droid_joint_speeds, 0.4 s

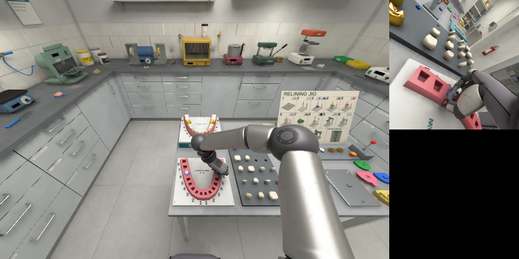R joints 112 16 47 92 114 92 -2, 444 -106 12, -1 0 -100, -46 -89 0, 2, tips 19 28 90, 15 47 92, 6 38 53, -9 36 47. Torso joints 764. Base. Camera 137 -1 567, 74 1 -67, 2 -100 0

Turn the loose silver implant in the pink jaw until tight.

[0.02, 0.01, 0.00, 0.01, 0.01, 0.01, 0.00, 0.98, -0.002, -0.031, 0.014, -0.008, 0.027, 0.018, 0.000, 0.000, 0.000, 0.000, 0.000, 0.000, 0.000, 0.000, 0.000, 0.000]
